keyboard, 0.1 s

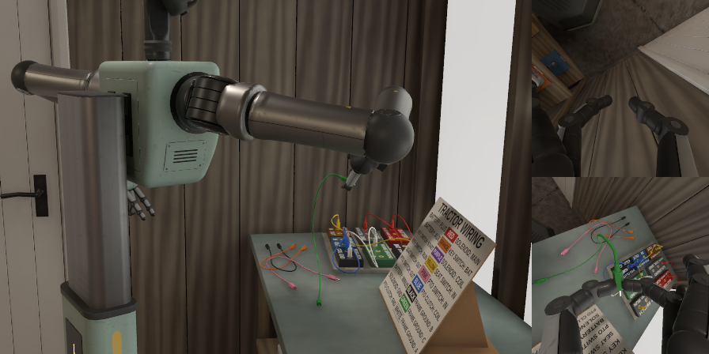R 221 302 1527, -30 70 65, 40 -53 75, 5, tips 0 -14 129, 23 86 141, 0 9 131, -23 86 141. L -461 476 1844, -2 100 9, -88 -6 46, 21, tips 0 21 145, 23 -103 129, 0 -19 146, -23 -102 129. Base. Camera 606, 0 19 98, 100 -1 0

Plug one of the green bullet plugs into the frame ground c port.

R> d3 f17 w15 k3 e1 j2 x5
